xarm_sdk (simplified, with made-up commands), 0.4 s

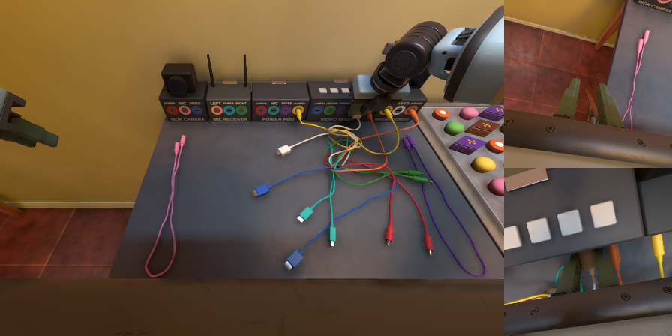R 645 -294 55, 35 0 -94, -1 -100 0, 21. L 416 348 187, 35 0 -94, 1 -100 0, 25. Base. Head 0 55. Camera 189 0 431, 57 0 -82, 0 -100 0
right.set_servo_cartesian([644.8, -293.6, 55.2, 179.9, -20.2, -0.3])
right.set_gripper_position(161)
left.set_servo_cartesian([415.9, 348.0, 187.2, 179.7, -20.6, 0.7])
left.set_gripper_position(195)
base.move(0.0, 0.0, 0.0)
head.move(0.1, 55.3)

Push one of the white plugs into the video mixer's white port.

right.set_servo_cartesian([645.4, -294.2, 56.2, 180.4, -20.6, -0.1])
right.set_gripper_position(276)
left.set_servo_cartesian([418.5, 348.0, 186.1, 179.7, -20.5, 0.7])
base.move(0.6, 0.0, 0.0)
head.move(0.0, 55.2)
